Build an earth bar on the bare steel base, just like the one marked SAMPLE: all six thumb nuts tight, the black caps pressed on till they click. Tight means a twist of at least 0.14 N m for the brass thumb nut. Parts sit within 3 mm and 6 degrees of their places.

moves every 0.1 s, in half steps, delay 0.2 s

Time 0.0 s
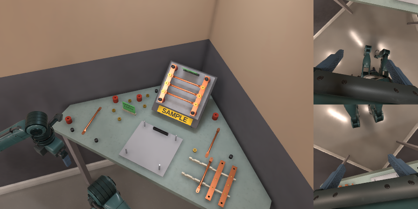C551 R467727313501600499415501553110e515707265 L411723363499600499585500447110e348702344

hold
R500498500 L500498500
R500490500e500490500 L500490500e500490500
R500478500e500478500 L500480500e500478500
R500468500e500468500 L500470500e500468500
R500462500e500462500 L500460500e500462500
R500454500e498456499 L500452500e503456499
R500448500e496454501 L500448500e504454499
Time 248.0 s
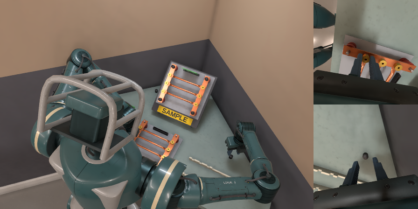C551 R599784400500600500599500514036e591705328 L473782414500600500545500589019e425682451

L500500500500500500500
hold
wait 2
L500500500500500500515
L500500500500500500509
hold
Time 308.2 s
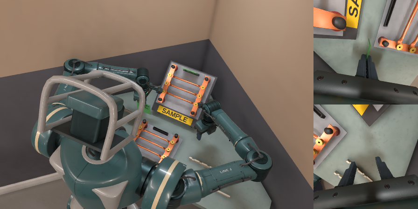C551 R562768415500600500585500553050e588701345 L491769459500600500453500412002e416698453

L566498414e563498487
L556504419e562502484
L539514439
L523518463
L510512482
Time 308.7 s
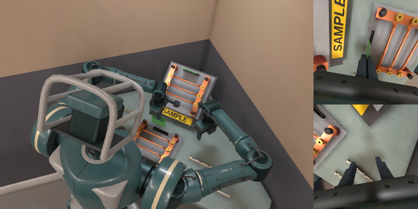C551 R562768414500600500585500553050e588700345 L509769439500600500452500412002e435698449

hold
hold
hold
L500502500
L500508500
L500512500
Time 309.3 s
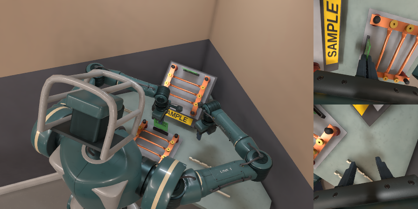C551 R562768415500600500585500553050e588700345 L511771435500600500453500412002e439700448

L501512498
L503510499
L500510500
L500510500
L500512500
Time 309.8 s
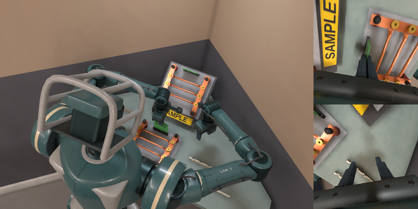C551 R562768415500600500585500553050e588700345 L511774435500600500453500412002e439701448

L500512500
L500512500
L500512500
L500512500
L500512500
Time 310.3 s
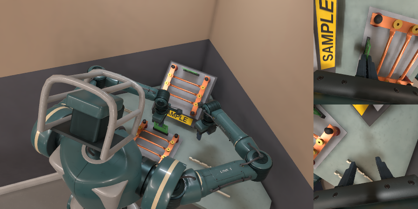C551 R562768415500600500585500553050e588700345 L511777435500600500453500412002e440703448

L500510500
L500510500
hold
hold
L498502499500500500520
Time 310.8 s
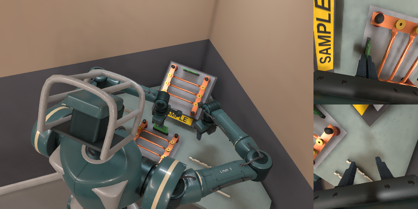C551 R562768414500600500585500553050e588700345 L511780435500600500453500412002e440705447

hold
L500502500
hold
hold
hold
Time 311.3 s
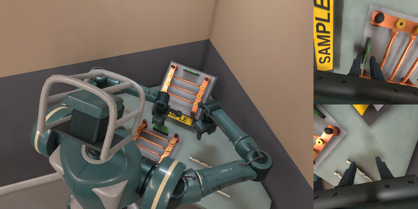C551 R562768415500600500585500553050e588700345 L511780435500600500453500412022e440705447

L500494500
L500478500
L496460501500496500528
L484446505500492500500e480464510
L467440512500486500500
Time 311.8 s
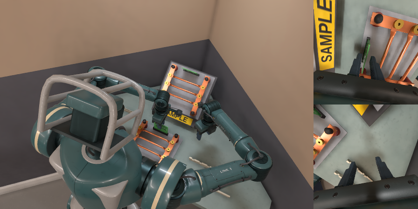C551 R562768415500600500585500553050e588700345 L511777435500600500453500412022e440704447

L445440520500478500500
L429444523498472499500
L420448526498468499500
L420454526500466500500
L418458526499468502500e417474502
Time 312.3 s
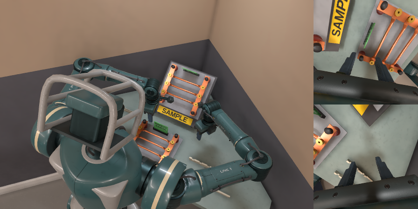C551 R562768415500600500585500553050e588700345 L498761440501600500470500405050e427695451

L417460528499468502500e413470497
L420466526498472499500
L429474523498480499500
L448488519499486502500
L467500510499492502500
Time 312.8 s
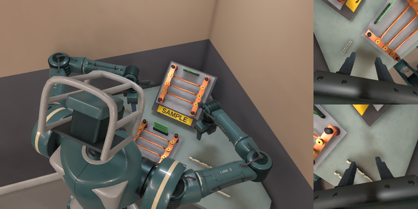C551 R562768415500600500585500553050e589701345 L476751447501600500498500400050e403689452

L486504504
hold
hold
L500500500
hold
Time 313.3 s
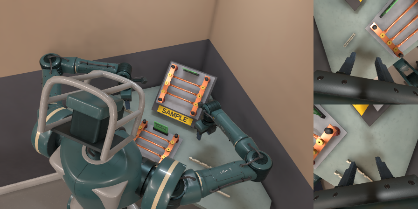C551 R562768415500600500585500553050e589701345 L470750449500600500503500400050e395689450

hold
hold
hold
hold
hold
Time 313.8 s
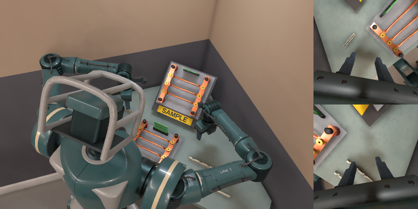C551 R562768415500600500585500553050e589701345 L470750449500600500503500400050e395689450

done
